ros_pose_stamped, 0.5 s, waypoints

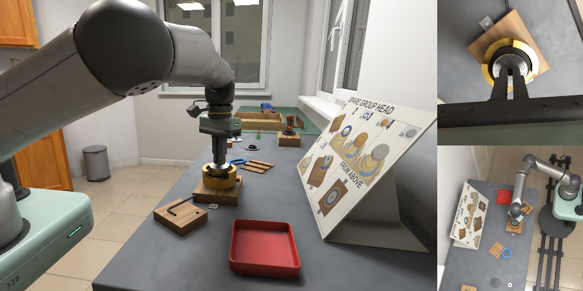R 426 344 102, -1 0 -100, -86 51 0, 8. Base. Camera 541 -276 326, -18 94 -28, 98 19 0
pose: {position: {x: 0.4258, y: 0.3437, z: 0.1021}, orientation: {x: 0.496, y: -0.868, z: 0.000, w: 0.003}}
gripper: {position: 0.0077}
base: {forward: 0.0000, left: 0.0000, turn_left: 0.000}

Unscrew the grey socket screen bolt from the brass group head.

pose: {position: {x: 0.4259, y: 0.3436, z: 0.1010}, orientation: {x: 0.488, y: -0.873, z: 0.000, w: 0.004}}
gripper: {position: 0.0227}
